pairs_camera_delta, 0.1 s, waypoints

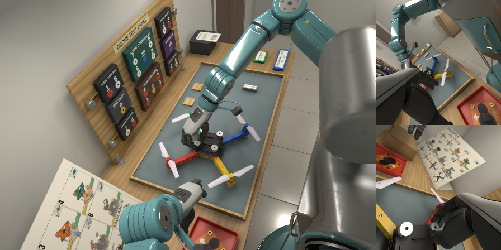R 32 59 848, 11 65 75, -85 45 -26, 14, tips 15 32 124, 24 61 125, 7 62 125. L 12 213 607, 11 65 75, -40 72 -57, 96, tips 15 12 123, 21 -104 125, 4 -106 125. Base. Camera 778, -11 -65 -75

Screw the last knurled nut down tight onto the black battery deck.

R: position x=+0 y=+1 z=-2 rotation rx=+4.3 ry=+23.8 rz=+27.4 grip=-14 thumb thumb_x=+2 thumb_y=+8 thumb_z=-2 index index_x=-1 index_y=-5 index_z=-1 middle middle_x=+0 middle_y=-4 middle_z=-2 | L: position x=+0 y=+0 z=+0 thumb thumb_x=+0 thumb_y=+0 thumb_z=+0 index index_x=+0 index_y=-1 index_z=+0 middle middle_x=+0 middle_y=+1 middle_z=+0 | base forward=+0 left=+0 turn_left=+0.0
